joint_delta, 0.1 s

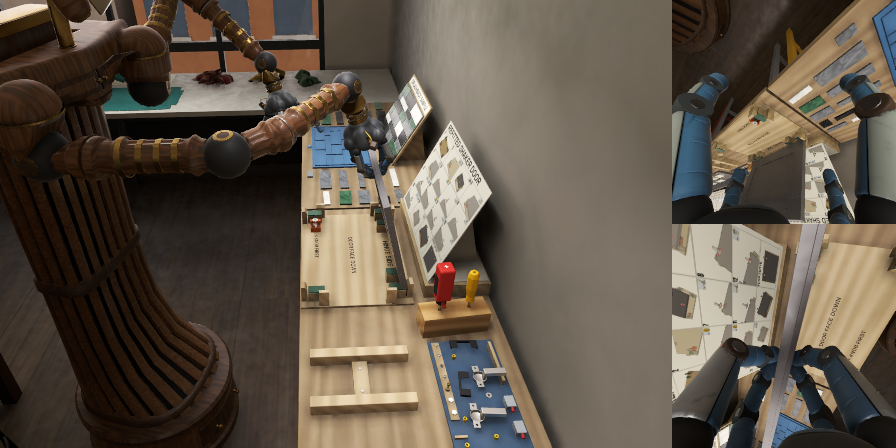R joints -3 92 -84 64 76 -82 -96, 815 227 329, 30 13 -94, -92 31 -25, 16, tips 0 -19 175, 16 9 176, 5 17 176, -13 -10 175. L joints 108 122 -115 130 119 -29 -76, 441 548 249, 37 -20 -91, -22 93 -30, 195, tips 0 110 179, 110 0 179, 0 -110 179, -110 0 179. Torso joints 393. Base. Camera 1028 -1150 1097, -20 80 -57, 97 24 -1

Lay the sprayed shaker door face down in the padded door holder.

R535485496589454519556485t500519487i465491474m495467475r530510476 L493498487500492510503500t500500500i501500500m500500500r499500500 T509 B500500500
